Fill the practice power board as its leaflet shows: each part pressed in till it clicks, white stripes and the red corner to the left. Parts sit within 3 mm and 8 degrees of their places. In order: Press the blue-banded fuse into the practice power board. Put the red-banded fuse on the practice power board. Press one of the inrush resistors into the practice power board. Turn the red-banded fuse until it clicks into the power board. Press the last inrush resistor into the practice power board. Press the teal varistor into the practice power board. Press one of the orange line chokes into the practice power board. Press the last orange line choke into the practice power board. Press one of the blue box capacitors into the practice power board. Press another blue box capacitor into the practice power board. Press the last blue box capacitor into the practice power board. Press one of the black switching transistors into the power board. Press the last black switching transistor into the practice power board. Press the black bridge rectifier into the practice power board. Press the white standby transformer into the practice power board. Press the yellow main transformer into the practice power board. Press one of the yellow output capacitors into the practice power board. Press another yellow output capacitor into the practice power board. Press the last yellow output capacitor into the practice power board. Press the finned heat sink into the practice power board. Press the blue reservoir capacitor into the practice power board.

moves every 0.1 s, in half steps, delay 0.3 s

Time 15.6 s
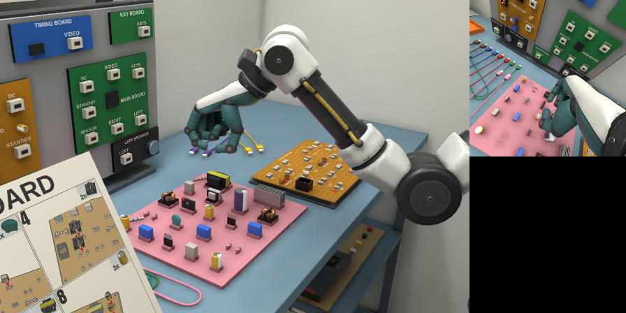C523 R494581453489597479411500546005t518531605i519559606m506543573r490540565l479539558e579582426

Re475526505
Re475524505
R503494497e478520505
R503496497e483514504
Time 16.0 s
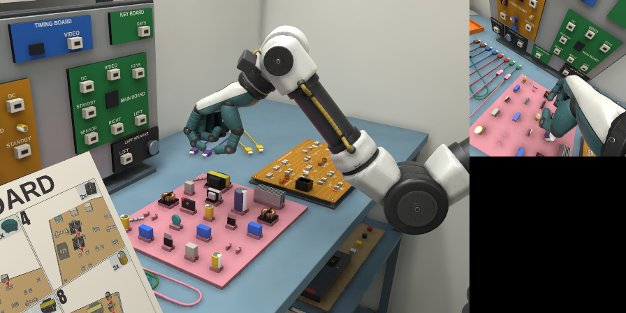C523 R494581453489597479411500546007t517531606i518563607m506543574r490540566l479539560e575587427

R501498498e492508504
R501496498
hold
hold
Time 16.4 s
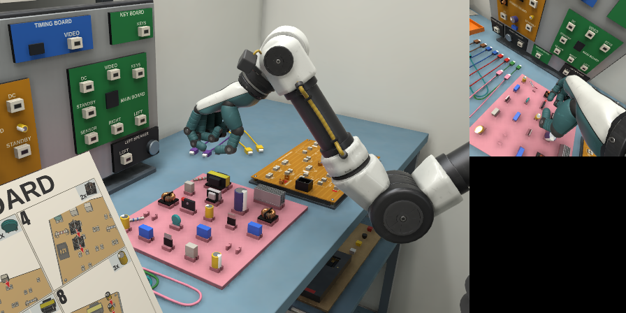C523 R494581452489597479411500546007t517531606i518563607m506543574r490540566l479539560e571591427

hold
hold
R469498497501510498500
R436500495501522498500
R410504495503528500500
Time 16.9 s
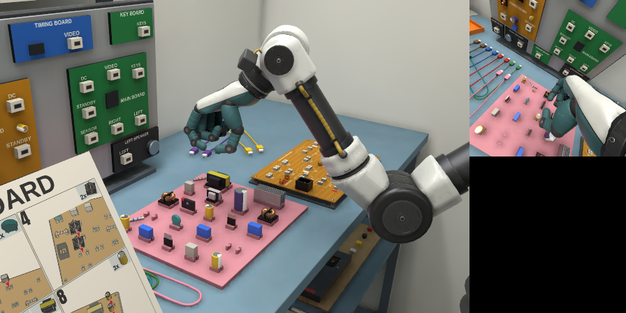C523 R494581453489597479411500546007t517531606i518563607m506543574r490540566l479539560e571590427

R403512494503532500500
R402526495503532500500
R409544493503530500500
R426568495503526500500
